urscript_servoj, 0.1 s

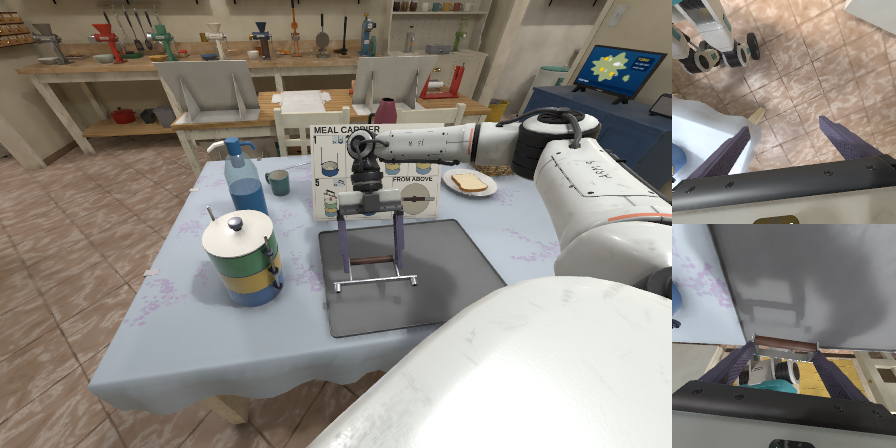R joints 91 61 -104 87 -61 98 59, 362 -324 875, -50 27 -83, -55 -84 6, 107. L joints 103 75 -84 106 98 -106 32, 400 401 1008, 0 0 -100, 0 100 0, 128. Torso joints 331. Base. Head -37 42. Camera 137 -51 1307, 59 -45 -67, -60 -80 0
servoj([1.5925, 1.0640, -1.8129, 1.5186, -1.0682, 1.7113, 1.0281]) # right
rq_move(42) # right
servoj([1.7928, 1.3103, -1.4725, 1.8432, 1.7152, -1.8557, 0.5583]) # left
rq_move(0) # left
set_torso([0.331])
set_base([0.000, 0.000, 0.0000])
set_head([-0.6474, 0.7327])

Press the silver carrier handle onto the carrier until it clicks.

servoj([1.6997, 1.0738, -1.7784, 1.6343, -1.1110, 1.7288, 1.2255]) # right
rq_move(62) # right
servoj([1.7929, 1.3112, -1.4723, 1.8439, 1.7151, -1.8553, 0.5581]) # left
set_base([0.000, 0.000, -0.0001])
set_head([-0.6458, 0.7327])
